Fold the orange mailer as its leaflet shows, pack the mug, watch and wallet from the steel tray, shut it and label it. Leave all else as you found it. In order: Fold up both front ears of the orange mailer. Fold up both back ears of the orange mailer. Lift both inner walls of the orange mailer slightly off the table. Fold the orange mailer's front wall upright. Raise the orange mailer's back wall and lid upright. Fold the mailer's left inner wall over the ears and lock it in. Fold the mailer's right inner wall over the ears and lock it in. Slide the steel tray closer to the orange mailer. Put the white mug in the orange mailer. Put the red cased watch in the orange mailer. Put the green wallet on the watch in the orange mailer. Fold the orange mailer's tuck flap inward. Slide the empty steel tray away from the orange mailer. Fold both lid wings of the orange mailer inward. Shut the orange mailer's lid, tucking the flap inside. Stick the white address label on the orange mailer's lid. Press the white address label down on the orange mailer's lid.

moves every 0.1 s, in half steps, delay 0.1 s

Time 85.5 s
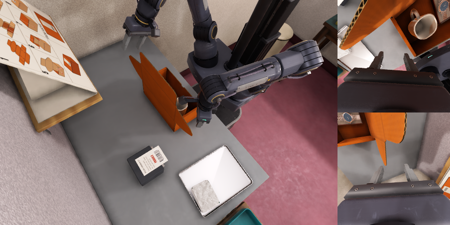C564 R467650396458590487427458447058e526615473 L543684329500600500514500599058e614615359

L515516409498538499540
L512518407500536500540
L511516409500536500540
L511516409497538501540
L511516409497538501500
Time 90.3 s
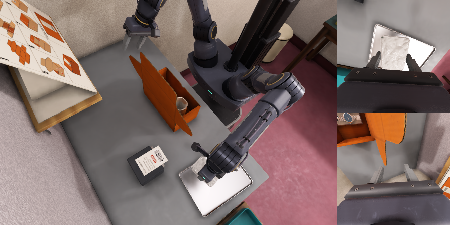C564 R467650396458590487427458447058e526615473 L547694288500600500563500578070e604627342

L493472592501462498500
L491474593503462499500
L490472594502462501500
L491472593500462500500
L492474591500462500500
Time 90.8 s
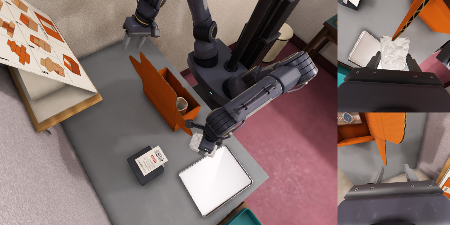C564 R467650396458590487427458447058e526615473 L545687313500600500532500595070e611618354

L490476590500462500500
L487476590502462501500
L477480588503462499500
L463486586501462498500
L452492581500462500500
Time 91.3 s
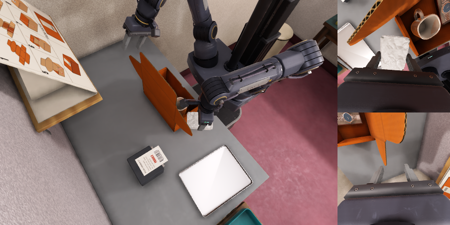C564 R467650396458590487427458447058e526615472 L539682337500600500497500600070e613614361

L444496576500462500500
L439500572502462501500
L438500571500462500500
L440500571499462502500
L440500571501462503500
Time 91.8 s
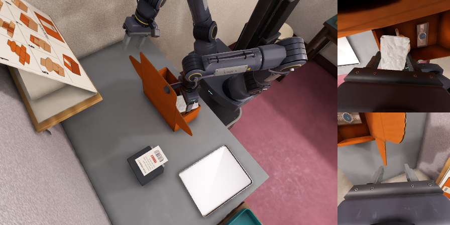C564 R467650396458590487427458447058e526615472 L523682356501600499462501593070e600615364

L439500572502462501500
L439500570500466500500
L434502576500478500500
L437502576
L458500551502498501500
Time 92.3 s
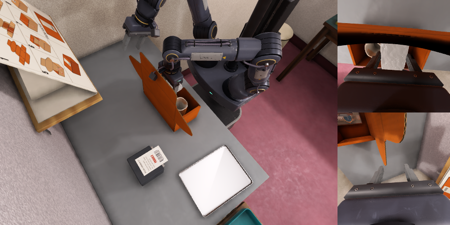C564 R467650396458590487427458447058e526615473 L506683376501600500441501581070e583618372

hold
hold
hold
hold
L502498501
L503498499
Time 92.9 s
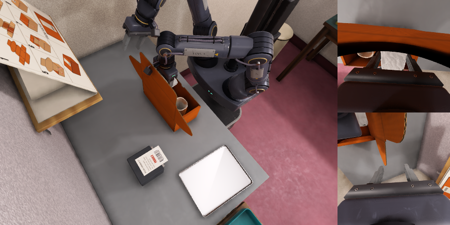C564 R467650396458590487427458447058e526615473 L504683378500600500441500581070e582619372

hold
hold
L503500499
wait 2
L502530501
L502562501
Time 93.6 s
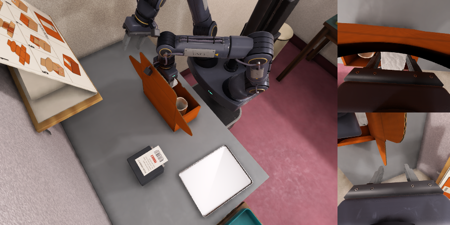C564 R467650396458590487427458447058e526615473 L504686378500600500441500581070e582619372

L500576500
L500572500
L503574499
L503572499e482514488
L502554501e485514490
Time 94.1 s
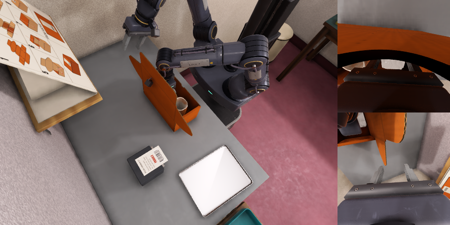C564 R467650396458590487427458447058e526614473 L504706378500600500441500581070e577622370

L502534501499500502524e489510495
L502514501
hold
hold
hold
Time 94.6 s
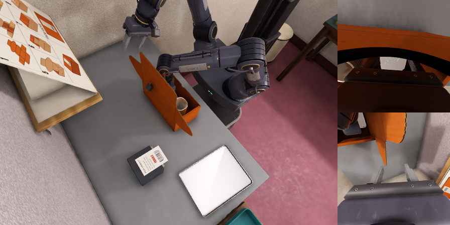C564 R467650396458590487426458447058e526615472 L504711378500600500441500581094e576623370

hold
L503488499
L502450501
L502408501
L504390498
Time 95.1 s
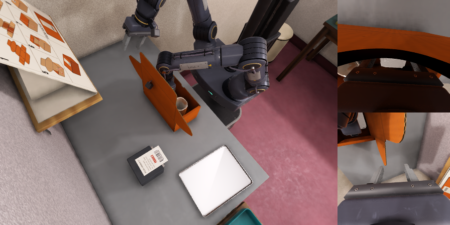C564 R467650396458590487427458447058e526615473 L504701378499600500441500581094e579621370

L511392491
L531418468498500503500
L552444444496502507500
L569474426493502507500
L574494419492502509500
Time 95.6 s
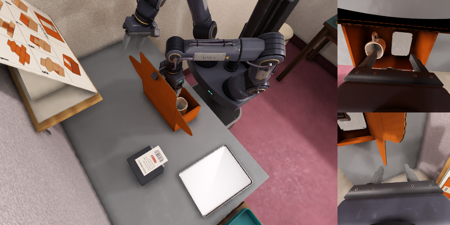C564 R467650396458590487427458447058e526615472 L513682367495600497442500581094e594615368

L576502416492502512500
L579500416492502512460
L578500417493502510460
L575502418493502510460
L575504421491504510500
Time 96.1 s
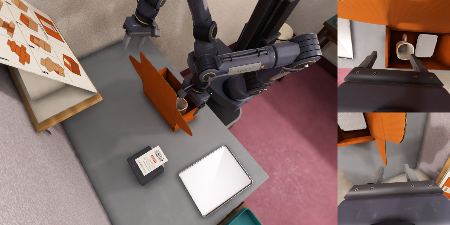C564 R467650396458590487427458447058e526615472 L533683344485598491443499582090e618612366

L577508424491502510460
L583518431492502512460
R505498496 L587526438493502510469
R528498466 L588532444492502509500
R553500429 L589536447491502510500
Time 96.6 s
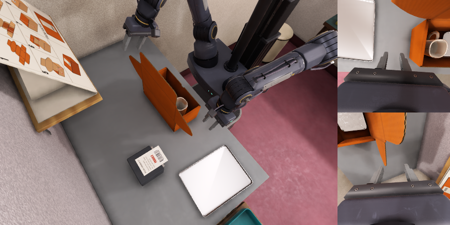C564 R470650393458590487426458447058e526615470 L555689326475595484446500584030e637613371

R565500411 L588542448492502512500
R565500411500498500500 L583546452493502510500
R564498413 L562564465494502508500
R565498411 L541580479494502506500
R565500411 L518554491
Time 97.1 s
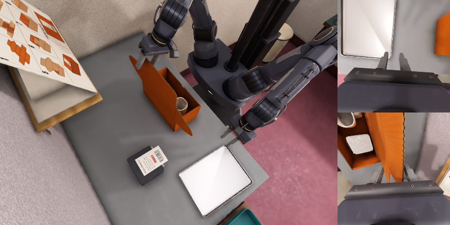C564 R487650369458590487427458446058e528618450 L574705315466592479447500585030e642613375

R558500421 L506516499499500502500
R537498452
R513498487
hold
hold
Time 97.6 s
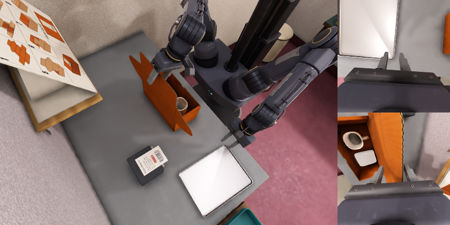C564 R495650357458590486427458446058e532622439 L574707314465591479447500585030e642613375

hold
hold
L499498504
L498498503
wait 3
R504500505500500500460 L501518503
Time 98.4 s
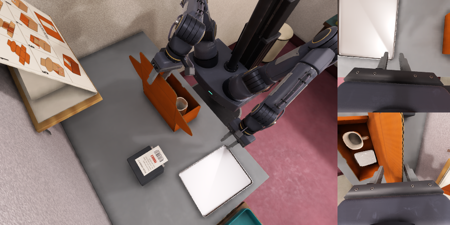C564 R495650357458590486427458446058e532622439 L574707314465591479447500585030e642613375

R509500508500500500460 L501536503500500500470
R512500511500500500460 L501546503
R513500513 L501540503
R512500511 L502524504
R512500511
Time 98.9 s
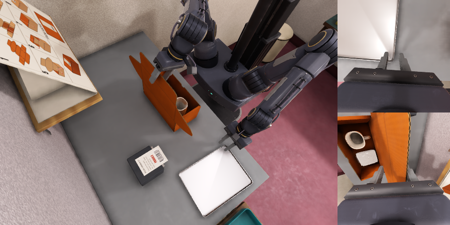C564 R497650359458590487427458446058e532620442 L574717315465592479447499585018e636613370

R512500511
R513500513499500502460 L496496499
R517504514491500513467 L475498483
R521504519480500525500 L454498469
R523506520477500530500 L444498462
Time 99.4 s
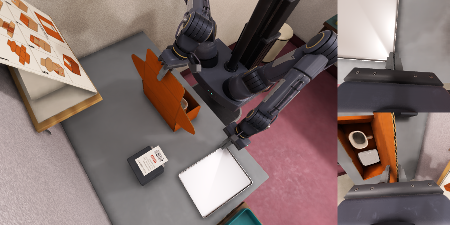C564 R501651362452586482430451448019e535615451 L571717312466592479447499585003e630613367

R521506519477500530500 L443496459
R518504517476500532500 L443496459
R518504517475500534500 L442498461
R516506516475500534500 L442498461
R514506512476500532500 L444498462
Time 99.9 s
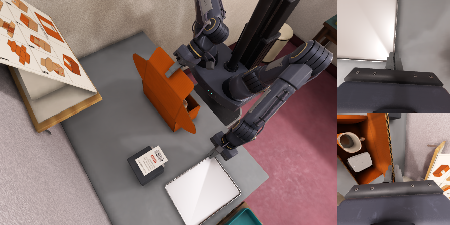C564 R507653366430563466449423462006e541611465 L555717301466592480447499585003e616616357

R512506511476500532500 L445498460
R510508509476500532500 L443498459
R509508508476500532500 L445498460
R506508509476502532500 L443498459
R504508508476502532500 L445498460
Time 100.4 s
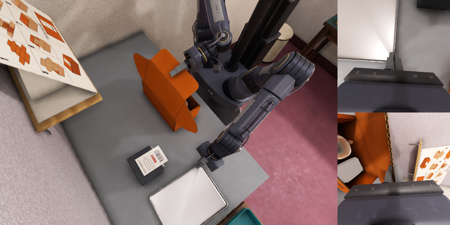C564 R510655368416532455474405481005e545610466 L540717290466592479447499585003e603622350

R504508508476500532500 L443498459
R503508507476500532500 L444498462
R501508506476502532500 L442498461
R502508504476502532500e505514436 L443498459
R502510504476502532500 L446498461497500501527
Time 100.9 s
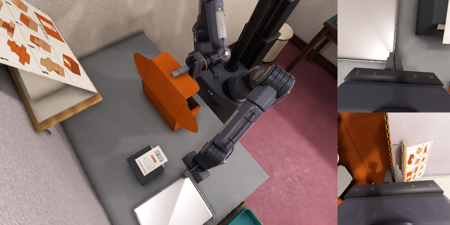C564 R511658369412496452503400502005e547611455 L524717279466592480447499585003e590631343

R501508503475500534500 L465498477
R499506502477500530500
R501504503487500520500
R501502503 L501498503499502502500
R501500503499502502500 L501496503
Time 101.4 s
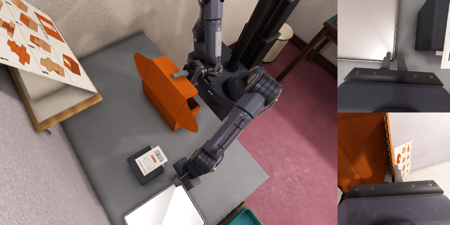C564 R511659369417468454526405519005e549616442 L518717274466592479447500585030e587634341

hold
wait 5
L502496501
hold
hold
hold
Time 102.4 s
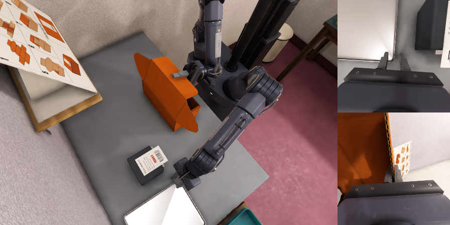C564 R511659369417468455526405519004e549616441 L518717274465591479448500585030e587634341

R496496499508502488531
R492492497517502475500 L501492503
R494488498520502470500 L501462503499508502500
R494488498521500473500 L502432504498520503500
R494488498521500473500 L508422510498528506500
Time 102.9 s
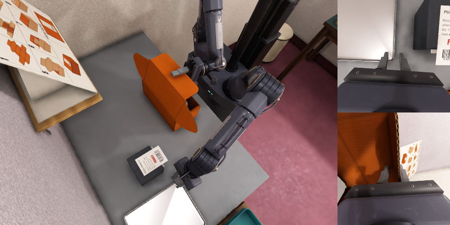C564 R509658368412491453507400505036e547612453 L519710274463591481454500589030e590632341

R494490498522500471500 L510430517498534506500
R492490497522500471500 L518438524498536506500
R491488496519500472500 L522440532497536508500
R492488497519500472500 L526444540497536508500
R492490497522500471500 L528446541497536505500
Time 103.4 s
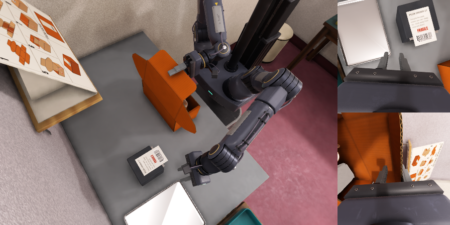C564 R507655366414524454481403486035e544610464 L523693281453588492485500599030e603627343

R491490496521500473500 L528446541497536505500
R489490495521500473500 L528448541498536506500
R489490495521500473500 L528448541498536506500
R488492499519498472500 L528448541498536506500
R472494527512496475500 L528446541498536506500
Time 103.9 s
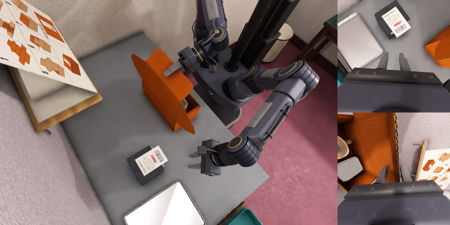C564 R504653364424553462457416468035e541611464 L531679291448585507518503598030e613622346

R458492556503494478500 L530446542498536506492
R456492565496490473500 L527448542497536508500
R461494558496488466500 L527450542497534508500
R461494554496488463500 L519452547498536506500
R461494554497488462500 L510456553497536505500
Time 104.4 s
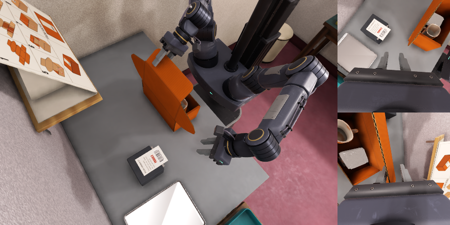C564 R493651379446571455438430464035e537611483 L538665302447582523549507587022e618620350

R463496552497486464500 L491470557498536506500
R461498551496486463500 L476482561498536506500
R460502548496486463500 L464492560498536506500
R459506547497486462487 L463496555498534506500
R457510543497486462500 L477498535499522504500
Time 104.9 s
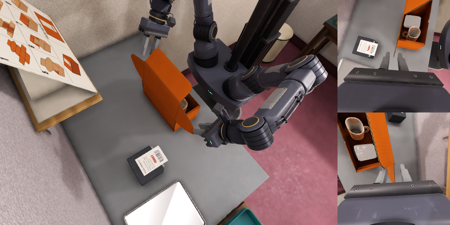C564 R482652392479583448423453457035e535612489 L532661317453580538574512566022e616620349

R457514539496486463500
R455516537496486463500 L501500503500500500500
R457522536496486463500
R464534529496488463500
R477540520498488467500 L502498501
